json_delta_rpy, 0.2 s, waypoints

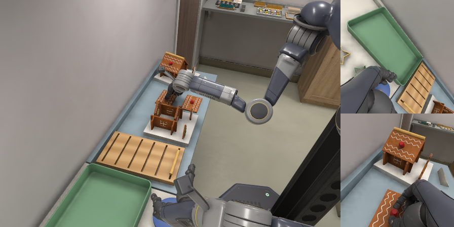R 559 -302 21, 42 -10 -90, -25 -97 0, 6, tips 15 31 124, 16 60 126, 6 43 74, -10 40 66, -22 39 60. L 490 315 225, 13 -92 -37, -66 -36 66, 96, tips 15 12 123, 21 -106 124, 4 -106 125, -13 -107 122, -28 -104 102. Base. Camera 492 633 722, 4 -75 -66, -99 -10 5

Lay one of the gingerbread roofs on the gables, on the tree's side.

{"right": {"position": {"x": 0.5, "y": 0.1, "z": 0.0}, "grip": 0.00, "thumb": {"thumb_x": 1.0, "thumb_y": 9.5, "thumb_z": -2.5}, "index": {"index_x": 1.5, "index_y": -10.7, "index_z": -3.4}, "middle": {"middle_x": 0.0, "middle_y": 0.0, "middle_z": -3.0}, "ring": {"ring_x": 0.0, "ring_y": 0.0, "ring_z": -3.0}, "little": {"little_x": 1.1, "little_y": 0.5, "little_z": -2.6}}, "left": {"position": {"x": 0.1, "y": 0.0, "z": 0.0}}}
